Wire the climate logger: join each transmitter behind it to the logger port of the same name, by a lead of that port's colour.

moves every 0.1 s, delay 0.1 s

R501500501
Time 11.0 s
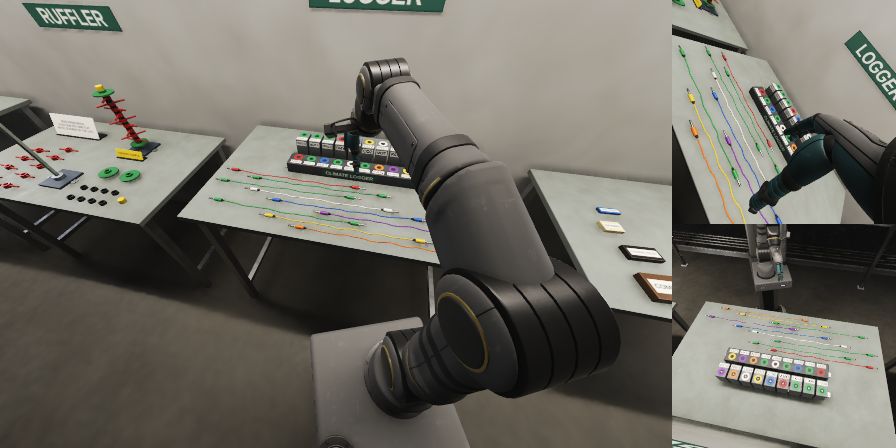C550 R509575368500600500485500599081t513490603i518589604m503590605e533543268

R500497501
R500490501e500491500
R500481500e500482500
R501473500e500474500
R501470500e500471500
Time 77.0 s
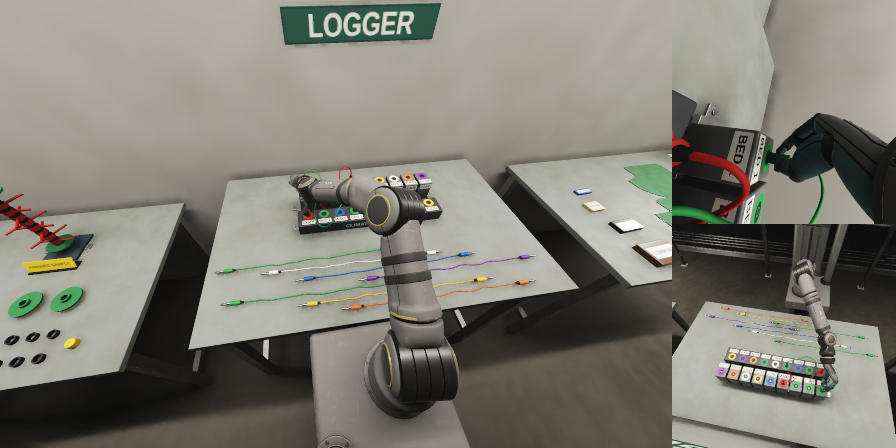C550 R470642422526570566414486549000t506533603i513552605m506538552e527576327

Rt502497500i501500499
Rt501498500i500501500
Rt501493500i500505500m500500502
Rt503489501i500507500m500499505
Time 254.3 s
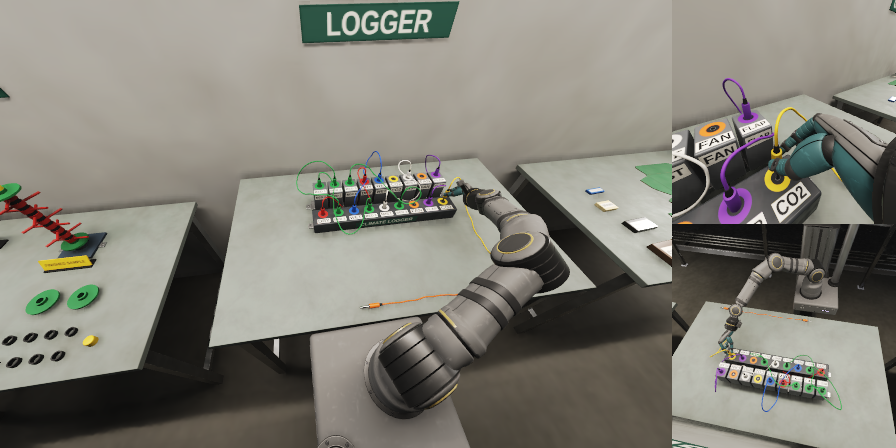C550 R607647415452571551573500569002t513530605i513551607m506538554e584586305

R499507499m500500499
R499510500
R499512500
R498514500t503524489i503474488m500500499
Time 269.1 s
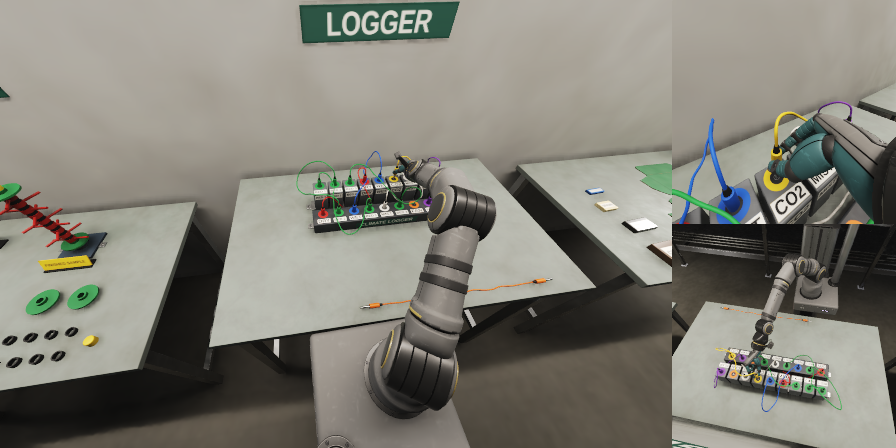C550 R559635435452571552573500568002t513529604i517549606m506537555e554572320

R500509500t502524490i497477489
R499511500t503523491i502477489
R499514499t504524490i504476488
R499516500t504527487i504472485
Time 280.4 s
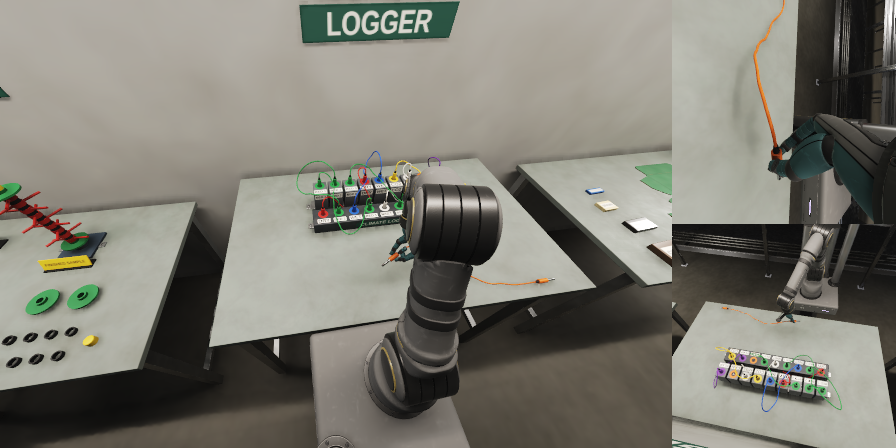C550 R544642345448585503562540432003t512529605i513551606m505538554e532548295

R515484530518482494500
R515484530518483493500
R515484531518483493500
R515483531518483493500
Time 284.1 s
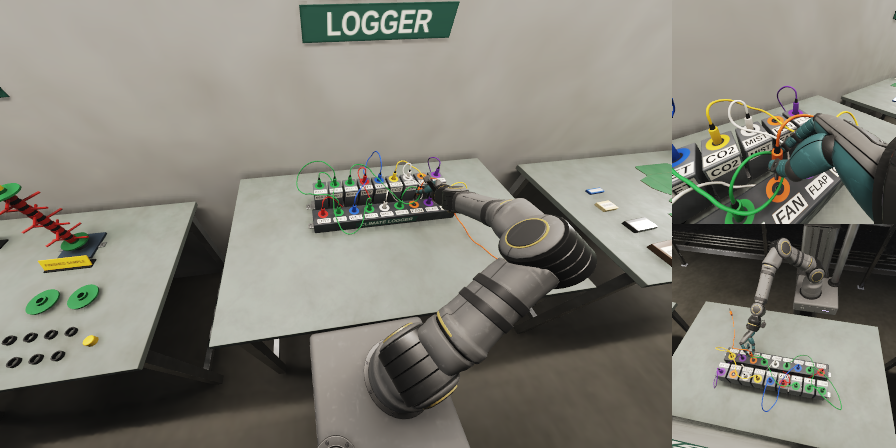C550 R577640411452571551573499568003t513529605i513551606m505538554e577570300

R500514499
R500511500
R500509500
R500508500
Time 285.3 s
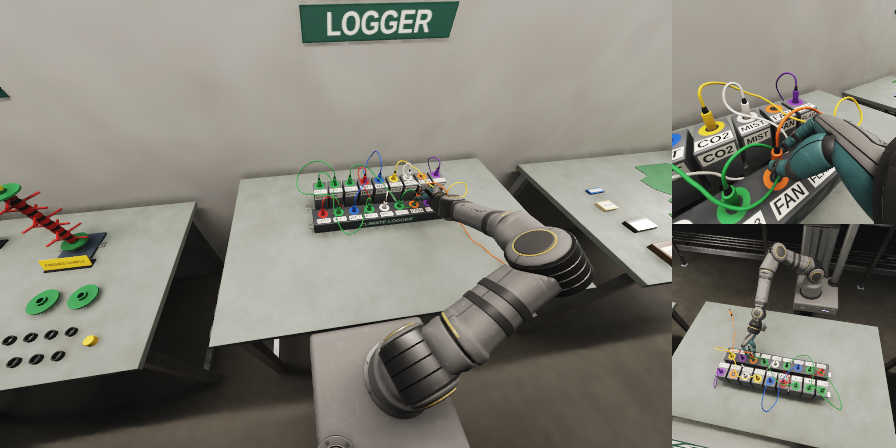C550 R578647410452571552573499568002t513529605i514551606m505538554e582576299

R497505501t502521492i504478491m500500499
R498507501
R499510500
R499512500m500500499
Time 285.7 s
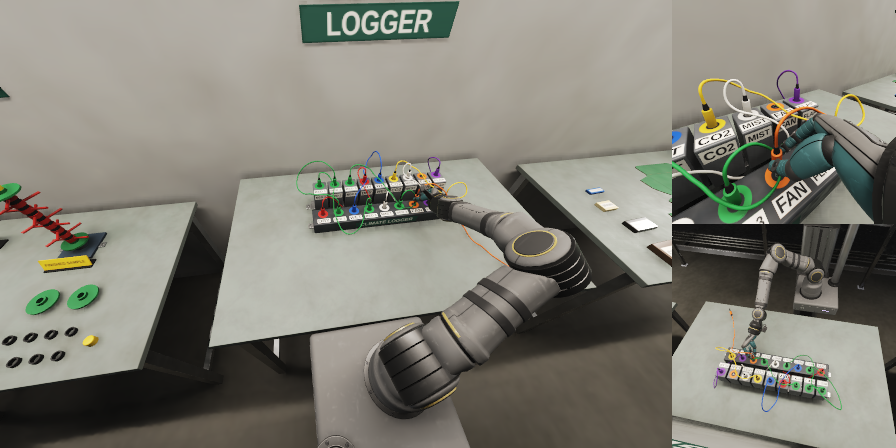C550 R577648411452571552573499568002t512530605i513550606m505538554e583577300

R498514500t503525489i505475488
R498516500t503528487i506471485
R498516500t504532483i507468481
R498518500t504535480i507465478
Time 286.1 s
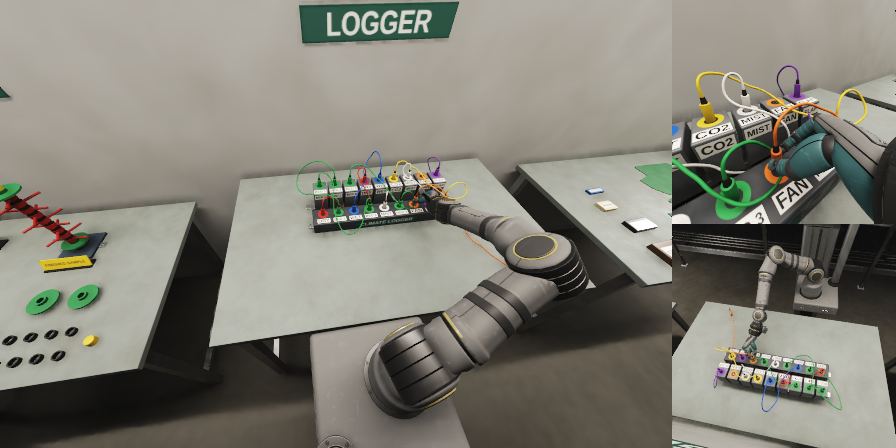C550 R577651411452571552573499568001t514530604i513550606m505538553e584580300

R498520500t504537477i508462474
R498517500t504538476i508461473
R498514500
R498511500t504537477
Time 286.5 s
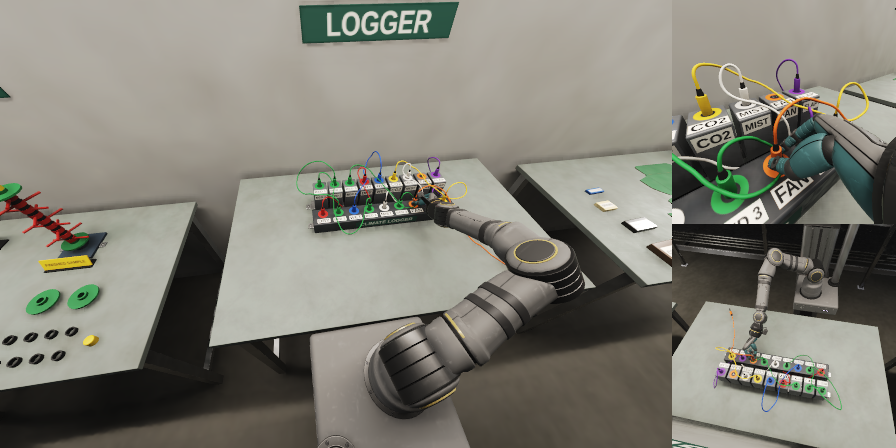C550 R577654411452571552573499568000t515532604i514551606m505538553e586584300

R498506501t502528485i505469482m500500502
R499502501t499507497i501489495m500499506
R499501501t498492500i499505499m500499505
Rt497489500i498507499m500500506
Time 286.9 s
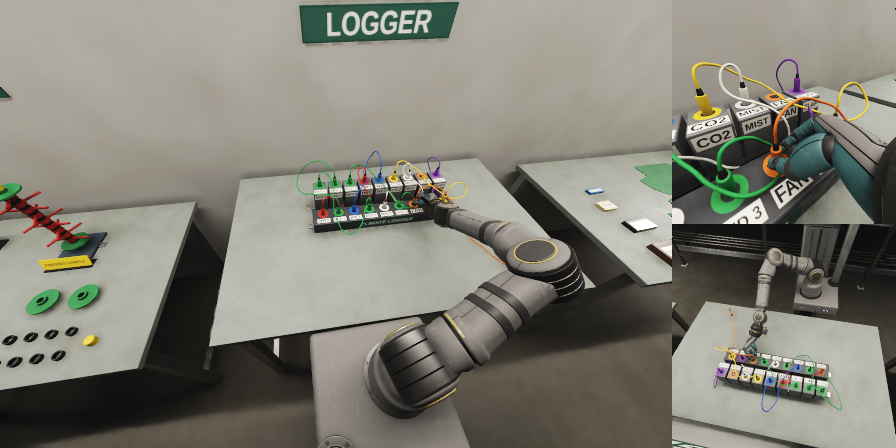C550 R577654411452571552573499568001t515530604i514551606m505537557e586584300

Rt497489501i498507500m500500504
Rt498494500i498506500
Rt500499500i499505500m500500502
hold
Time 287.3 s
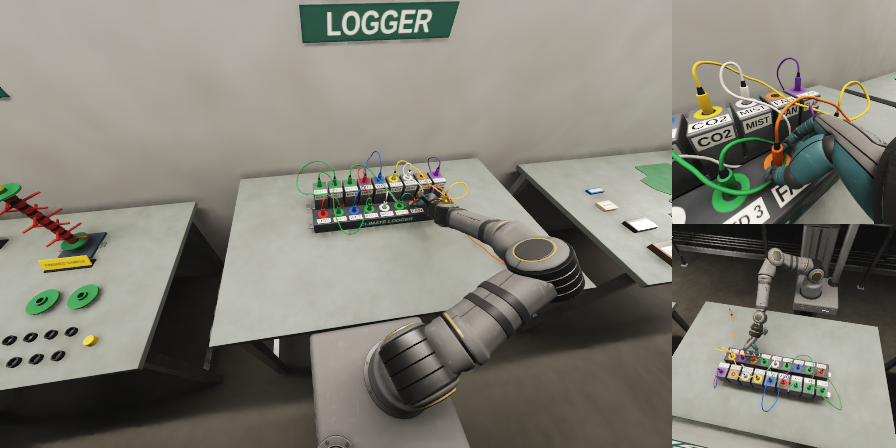C550 R577654411452571552573499569014t512520604i512557605m505537562e586583300

hold
Rt501505499i501497500
R503497498t501514497i502488498m500500497
R508492493t502521493i503480494
R515483486t499495501i499504501m500500501
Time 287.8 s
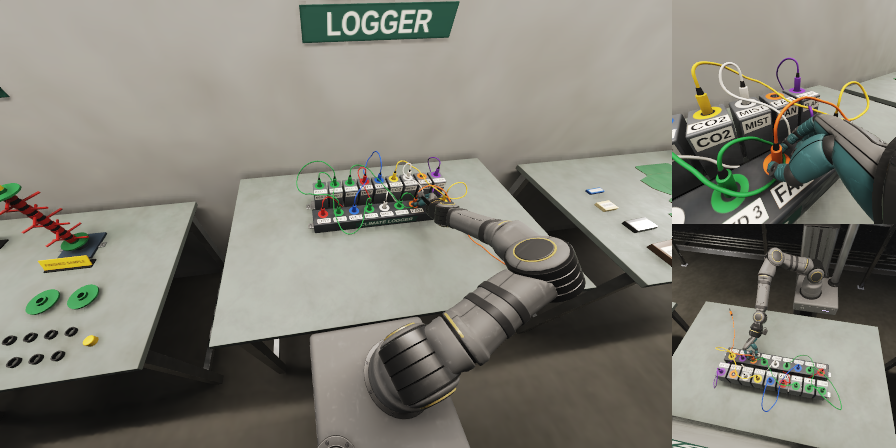C550 R577654410452571552573499568003t513529603i514552604m505537561e586583300

R520473480t499489503m500500502
R522465478t499487503i498511503
R516471484t500495501i500504501
hold
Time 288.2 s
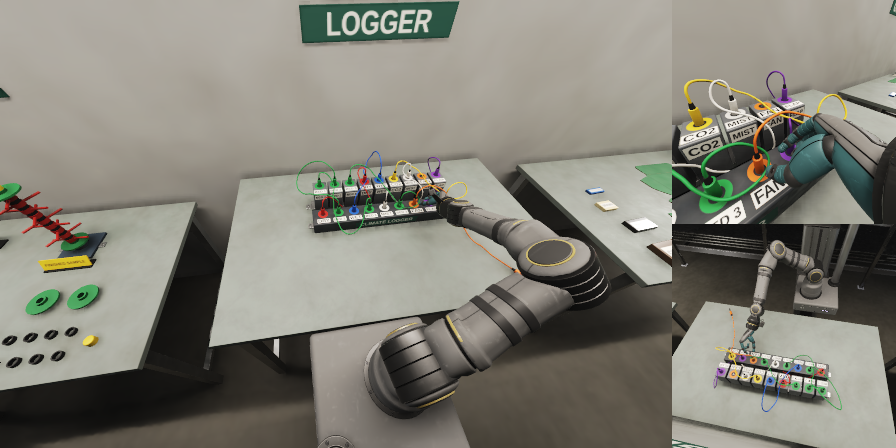C550 R583646405452571552573499568014t512521605i513558606m506537562e585576295

Ri500499500
hold
hold
R503489497
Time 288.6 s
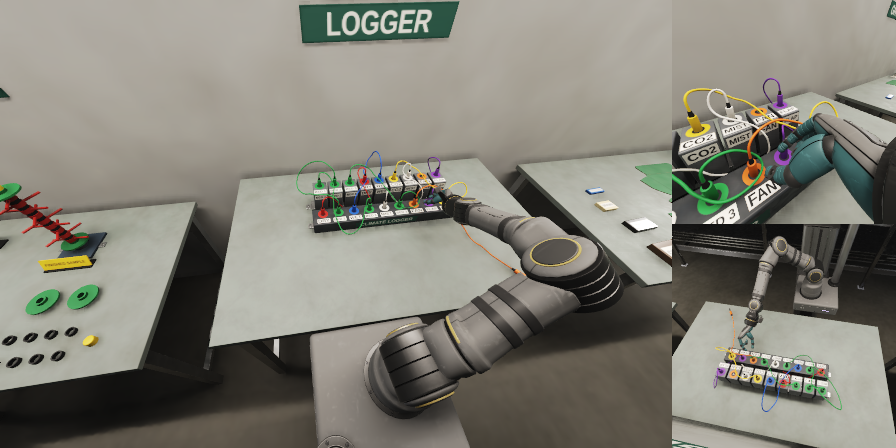C550 R585643403452571552573500568014t513521605i513558606m506537562e583572292

R506477493
R510465488
R512459486
R509468489
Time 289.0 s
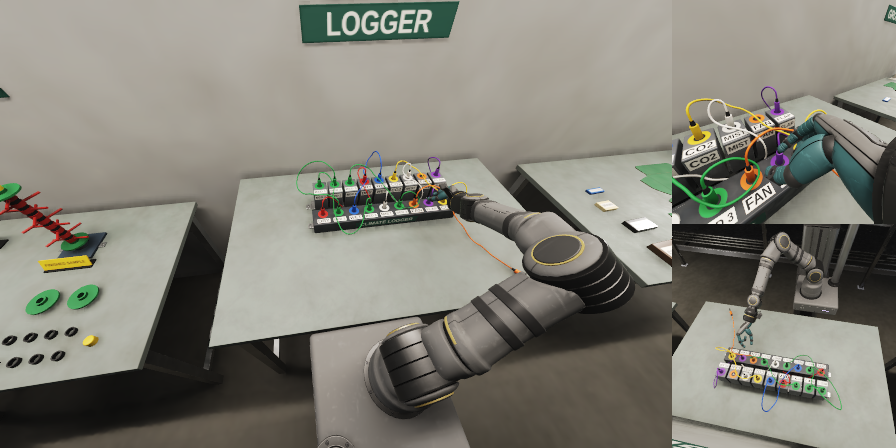C550 R587636401452571552573499568014t513521605i513558606m506537562e580568291

R505481494
hold
hold
hold
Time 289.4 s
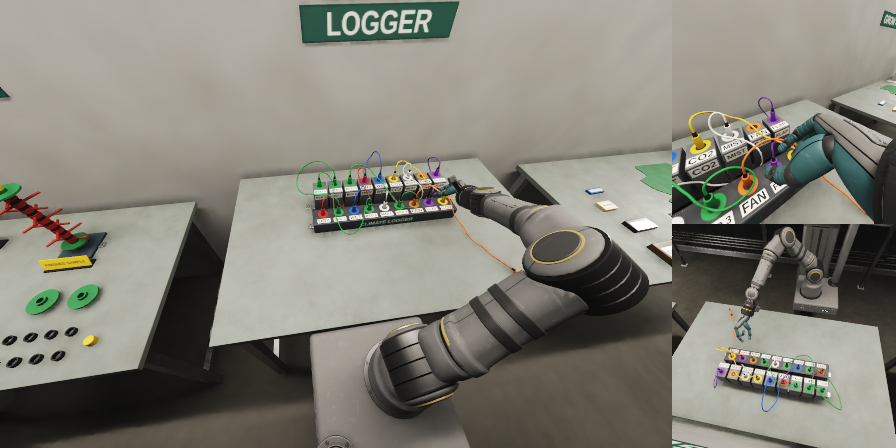C550 R588629399452571552573500568014t513521605i513558606m506537562e576562288

hold
B500499500
B500490500
B500476500
B500466500
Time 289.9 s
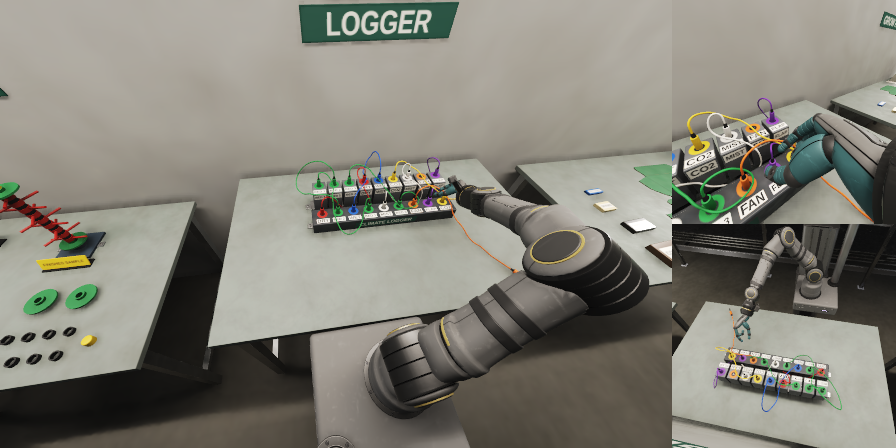C550 R589629399452571552573499568014t513521605i513558606m506537562e576562288

B500466500
B500477500
hold
hold
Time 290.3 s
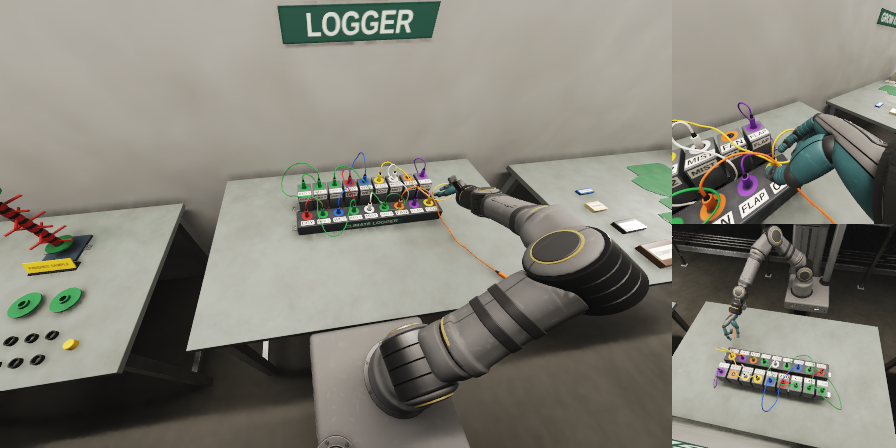C550 R588630399452571551573500569014t513521605i513558606m506537562e574562288

hold
hold
hold
hold
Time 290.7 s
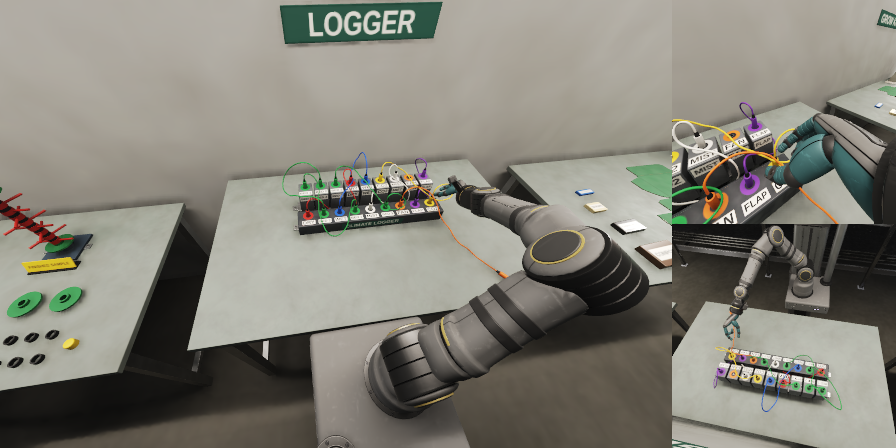C550 R588629399452571552573500568014t513521605i513558606m506537562e575562288

hold
R501491494
R505482486
R514478472499500499500
R523481463498499497500
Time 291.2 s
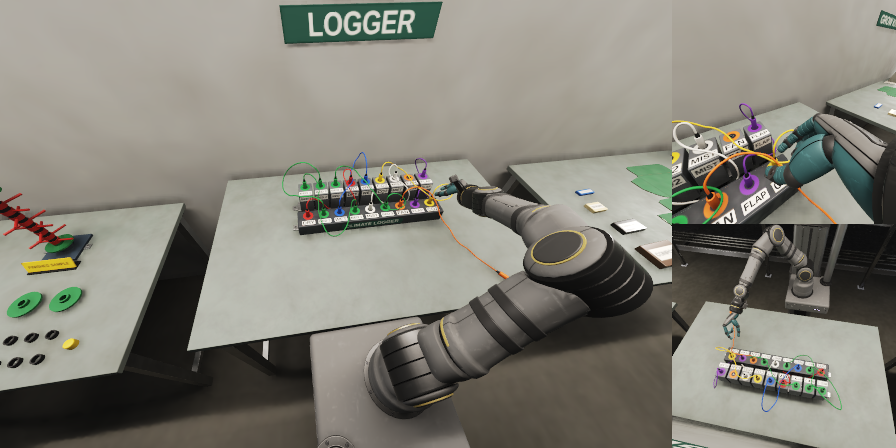C550 R589627397452571552573499568014t513521605i513558606m506537562e574560287

R527491462493499492500
R526500467489498487500
R523506473485497483500
R521509477483497481500
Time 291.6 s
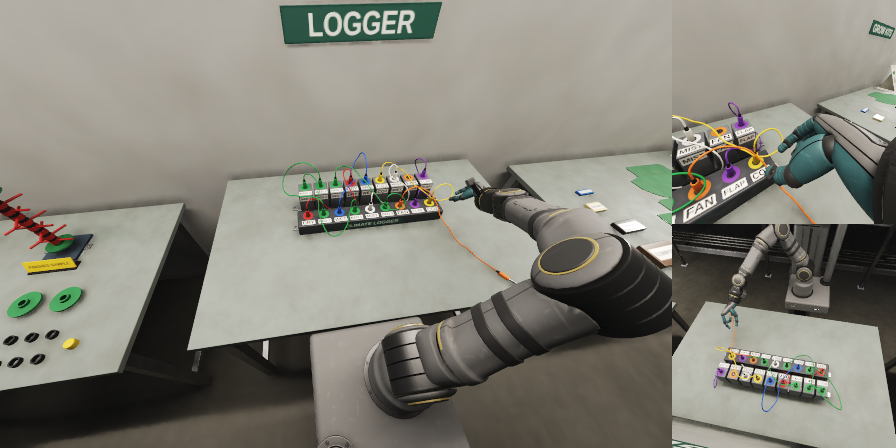C550 R596624386457577547572498569014t513521605i513558606m506537562e569555281

R521510478483497481500
R521511479483498480500
R521511480483498480500
R521511480483498480500
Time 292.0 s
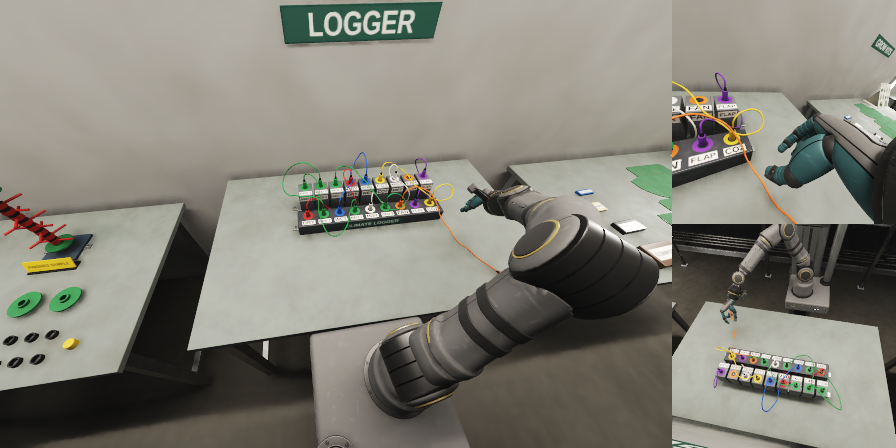C550 R604627378472591531569497572014t513521605i513558606m506537562e562551285

R520512480483497480500
R520513480483497480500
R520513480483497480500
R520513480483497480500
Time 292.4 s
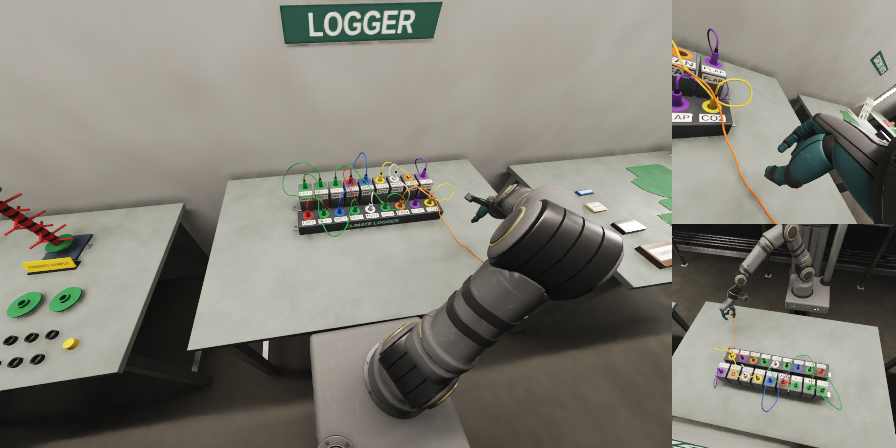C550 R611632371492599513566495575014t513521605i513558606m506537562e557550289

R520513480483497480500
R520513480483497480500
R520513480483497480500
R521513480483497480500
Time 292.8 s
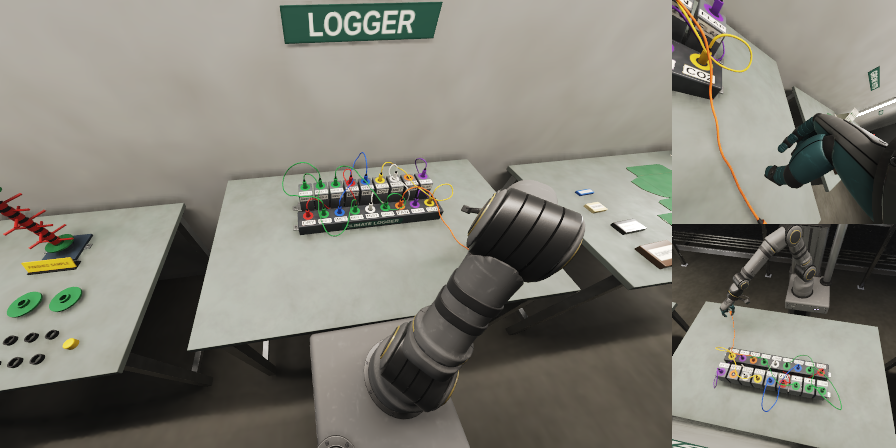C550 R618636364513599495563496578014t513521605i513558606m506537562e552550294

R521513479483497479500
R521512479483497479500
R521511479483497479500
R522509479483498479500
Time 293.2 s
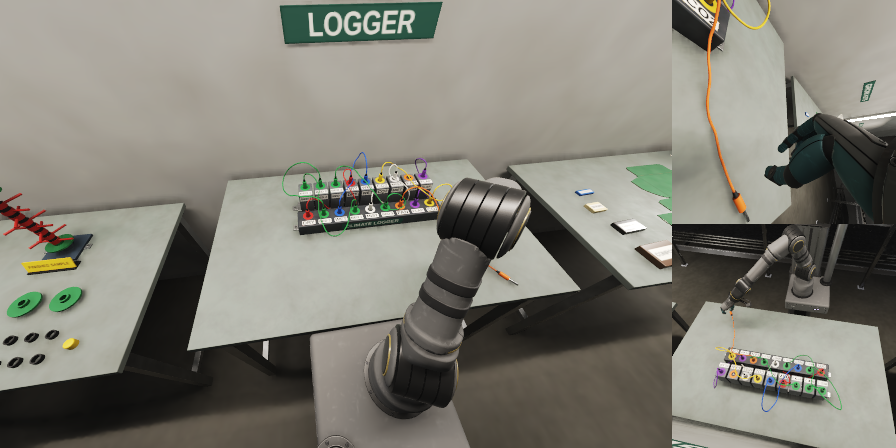C550 R625641356534591478560497580014t513521605i513558606m506537562e545553304

R524507477483498480500
R525505476485498482500
R523502478489498487500
R520500481
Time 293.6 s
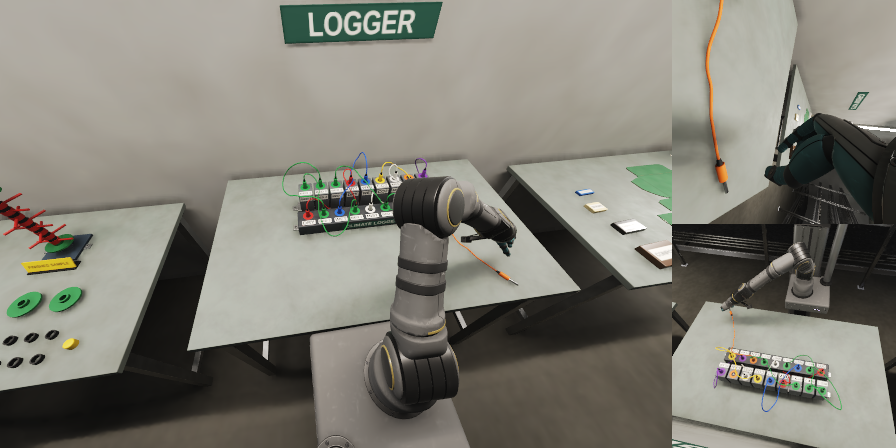C550 R633644349553577463557500582014t513521605i513558606m506537562e534563317

R513500487
R508500492499500498500
hold
hold
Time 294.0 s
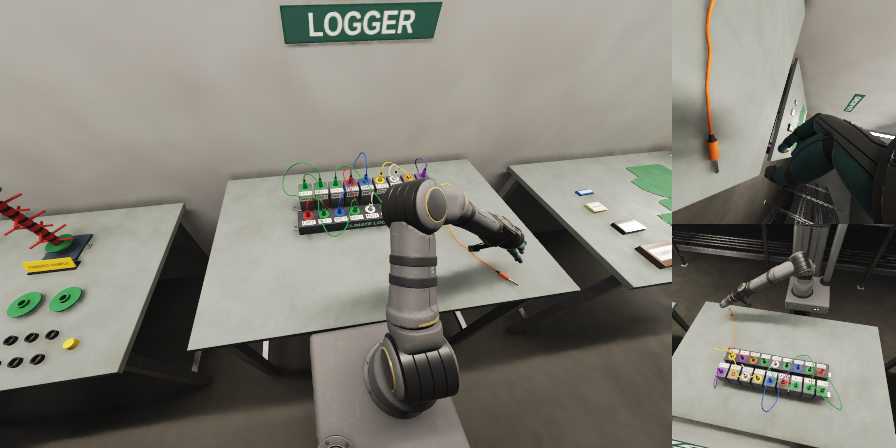C550 R638643344558571460556500583014t513521605i513558606m506537562e532568321

hold
hold
hold
R499511500500504500500
R499523498500508500500
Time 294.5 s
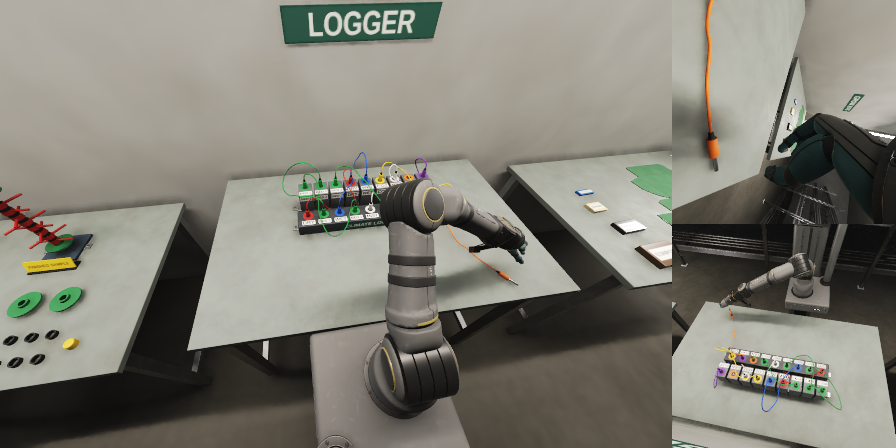C550 R638644343559571460556500583014t513521605i513558606m506537562e532569322

R498535497500512500500
R498542496500515500500
R498546497500517500500
R499547497500516500500
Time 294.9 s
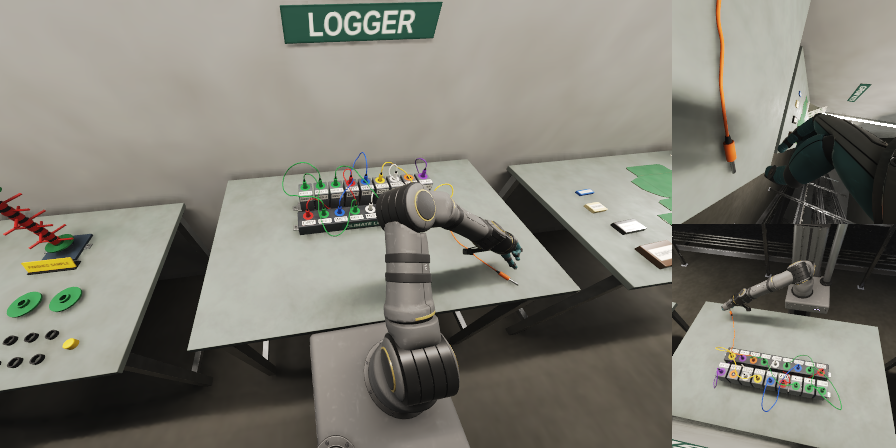C550 R637652342554571454565500576014t513521605i513558606m506537562e532576327

R499542498500511500500
R499534498
R499521499
R499511500500501500500
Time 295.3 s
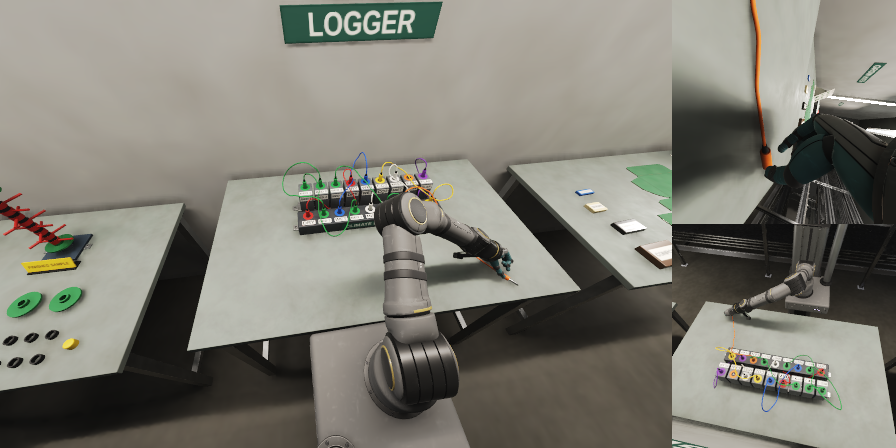C550 R637666341547570447575500566014t513521605i513558606m506537562e533587332

hold
Rt500503500i500496500
R500501500t501505500i501494500
Rt501505500i501493500
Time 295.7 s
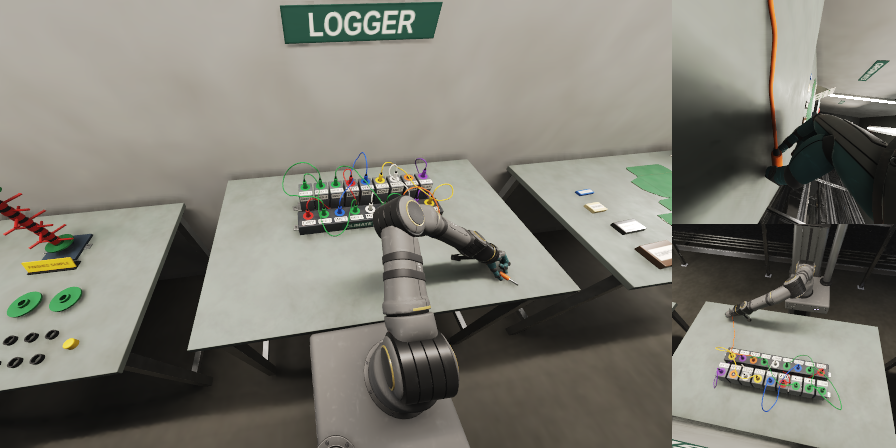C550 R637668341547570447575500566013t512521605i512557606m506537562e533590333

Rt501505500i501491499
Rt500505500i501491499
Rt500505500i501491499
Rt500505500i501492499
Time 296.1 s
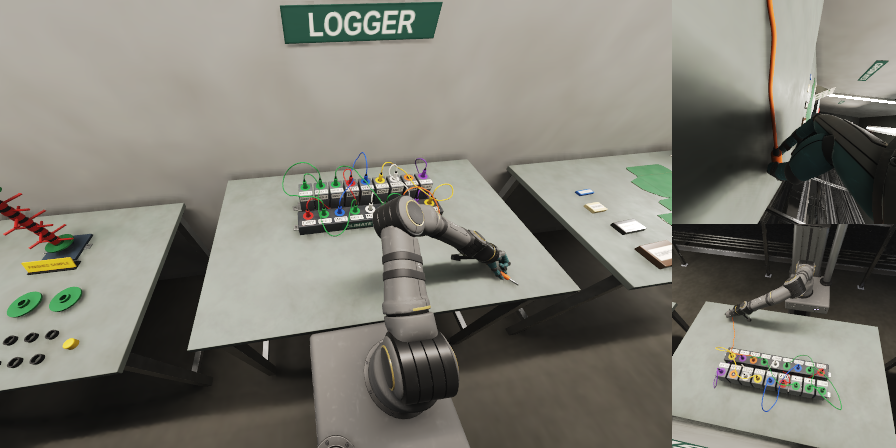C550 R637668341547570447575500566005t512527605i513552606m506537562e533590333

Rt501504499i501493498
R500502499500500501500t501509497i502488496m500500498
Rt502513495i503483493m500500497
Rt502513495
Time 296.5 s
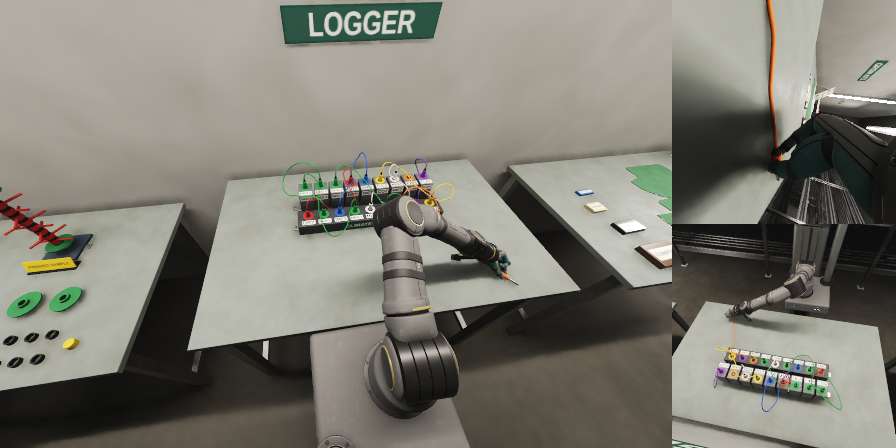C550 R637668341547570447575499566003t512528605i513551606m506537562e533590333

Rt502514495i503482493m500500497
hold
Rm500500497
hold
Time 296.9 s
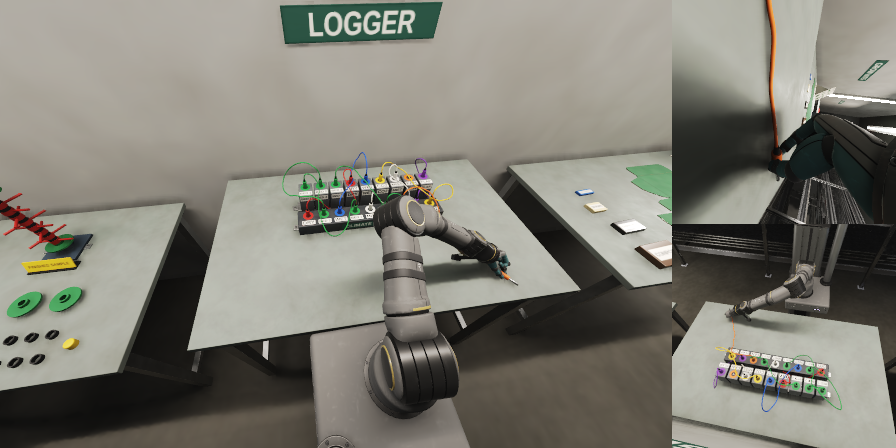C550 R637668341547571447575500566002t513529604i513550606m506537557e533590333

hold
R497494503m500500498
R494485508
R489471516502500502500
R485459523505500504500t501510497i502487496m500500498
